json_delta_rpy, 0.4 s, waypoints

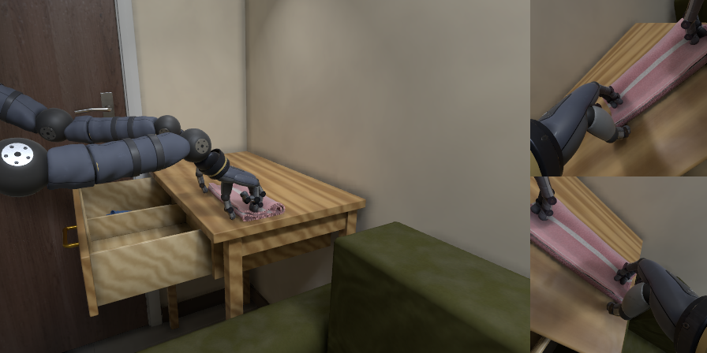R 764 -196 818, 12 2 -99, 98 15 12, 46, tips 15 16 124, 24 77 125, 6 77 125, -10 40 66, -21 39 60. L 758 20 819, 11 -1 -99, -99 9 -11, 46, tips 15 -16 125, 23 -77 125, 6 -77 125, -10 -40 66, -21 -39 59. Base. Camera 468 -963 1144, 40 87 -28, 91 -42 0

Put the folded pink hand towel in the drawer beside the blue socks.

{"right": {"position": {"x": 0.0, "y": -1.1, "z": -7.7}, "rotation": {"roll": -0.2, "pitch": 0.8, "yaw": 0.0}, "grip": 0.32, "thumb": {"thumb_x": 0.1, "thumb_y": 8.2, "thumb_z": 0.0}, "index": {"index_x": 0.1, "index_y": -7.8, "index_z": 0.2}, "middle": {"middle_x": 0.1, "middle_y": -6.8, "middle_z": 0.6}, "ring": {"ring_x": 0.0, "ring_y": 0.2, "ring_z": -0.4}, "little": {"little_x": 0.3, "little_y": -0.1, "little_z": 0.1}}, "left": {"position": {"x": 0.4, "y": -0.2, "z": -6.3}, "rotation": {"roll": 0.1, "pitch": 0.8, "yaw": 0.0}, "grip": 0.31, "thumb": {"thumb_x": 0.1, "thumb_y": -9.3, "thumb_z": 0.3}, "index": {"index_x": -0.1, "index_y": 7.5, "index_z": 0.6}, "middle": {"middle_x": 0.0, "middle_y": 6.8, "middle_z": 0.5}, "ring": {"ring_x": 0.0, "ring_y": 0.1, "ring_z": -0.1}, "little": {"little_x": -0.6, "little_y": 0.0, "little_z": -0.5}}, "base": {"forward": -0.1, "left": 0.0, "turn_left": 0.0}}
